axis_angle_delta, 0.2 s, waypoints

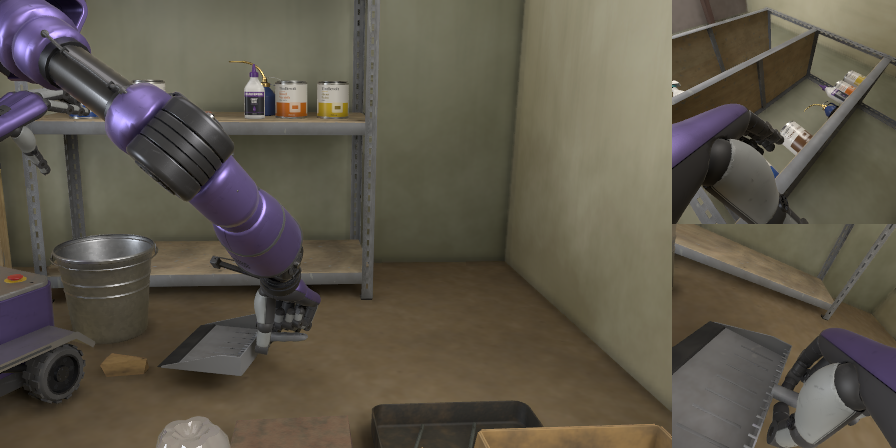R 565 -632 100, -2 20 -98, 98 19 1, 3, tips 29 61 195, 31 102 196, 11 79 109, -18 75 98, -39 73 89. L 636 93 561, 86 13 -50, -51 27 -82, 168, tips 26 19 216, 37 -183 218, 7 -183 219, -22 -184 213, -49 -181 180. Camera -683 -1417 774, 87 42 -24, 44 -90 1

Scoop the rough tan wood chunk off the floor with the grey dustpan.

right position: -2.7 0.4 0.3; rotation: -0.10 0.27 -0.96 4.2; gripper: 0.0; thumb: 0.3 2.0 -0.8; index: 0.4 -2.0 -1.0; middle: 0.0 0.0 0.0; ring: 0.0 0.0 -0.1; little: 0.1 0.0 0.0
left position: 0.0 0.0 0.0; rotation: -0.42 0.56 -0.71 0.1; thumb: 0.0 0.0 0.0; index: 0.0 0.0 0.0; middle: 0.0 0.0 0.0; little: 0.0 0.0 0.0
